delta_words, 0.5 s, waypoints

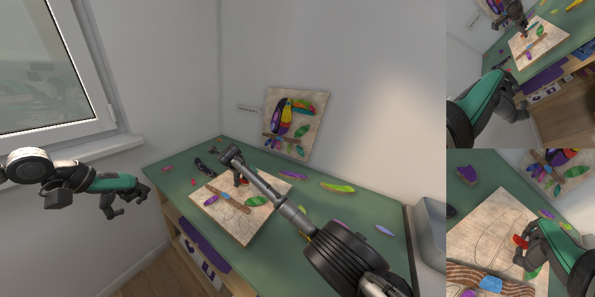R 79 439 483, 0 100 -1, 69 1 72, 8, tips 18 31 106, 18 62 108, 7 44 65, -10 42 58, -22 42 52. L -256 344 280, 0 100 -1, -67 -1 -74, 17, tips 17 -25 106, 17 -69 108, 6 -43 74, -10 -40 66, -21 -39 60. Base. Camera 1289, 0 48 88, 100 1 0

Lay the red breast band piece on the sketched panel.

R down 13 near 1 ccw 3 close 8t500503498i501495498m500500500r500500500l500500500 L right 0 close 1t500500500i500499501m500500500l499500499 B500500500
